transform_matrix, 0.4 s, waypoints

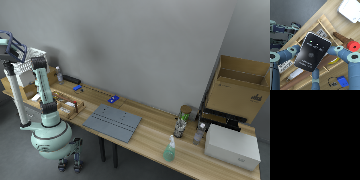R 288 235 197, 1 0 -100, 100 -8 1, 66, tips 0 -44 147, 33 19 146, -34 22 147. Base. Camera -1105 -770 1329, 80 2 -60, 6 -100 4
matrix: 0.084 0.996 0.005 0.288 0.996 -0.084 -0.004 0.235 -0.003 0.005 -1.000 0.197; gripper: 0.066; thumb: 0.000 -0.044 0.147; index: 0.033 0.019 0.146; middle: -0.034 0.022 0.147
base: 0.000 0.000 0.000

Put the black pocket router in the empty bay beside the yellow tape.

matrix: 0.397 0.918 0.002 0.245 0.918 -0.397 -0.001 0.247 0.000 0.003 -1.000 0.132; gripper: 0.051; thumb: 0.000 -0.025 0.143; index: 0.030 0.014 0.145; middle: -0.021 0.004 0.142
